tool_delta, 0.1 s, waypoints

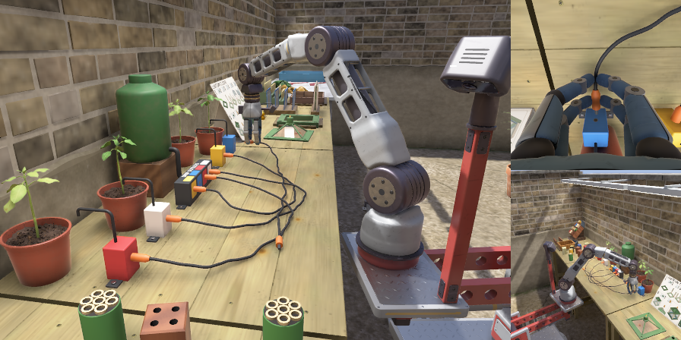R -10 355 1378, 2 100 1, -17 2 -99, 2, tips 19 -9 148, 18 9 148, -18 12 146, -18 -12 146. Base. Camera 409, 0 33 95, 100 1 0

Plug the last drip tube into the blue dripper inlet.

R488498509499502499498t499532479i500456467m500461474r500539474 B500500500
